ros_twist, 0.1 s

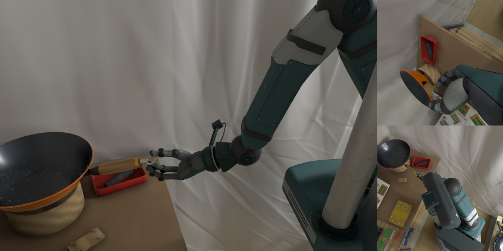R 167 541 1002, 7 97 24, 17 22 -96, 35, tips 15 21 124, 24 71 125, 7 72 125. Base. Camera -425 505 1468, 85 -8 -52, -9 -100 1

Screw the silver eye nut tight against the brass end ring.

twist: {linear: {x: 0.003, y: 0.002, z: -0.002}, angular: {x: -0.17, y: -0.91, z: 0.30}}
gripper: {position: 0.035}
thumb: {thumb_x: 0.000, thumb_y: 0.000, thumb_z: 0.000}
index: {index_x: 0.000, index_y: 0.000, index_z: 0.000}
middle: {middle_x: 0.000, middle_y: 0.000, middle_z: 0.000}
cmd_vel: {linear: {x: 0.000, y: 0.000}, angular: {z: 0.00}}
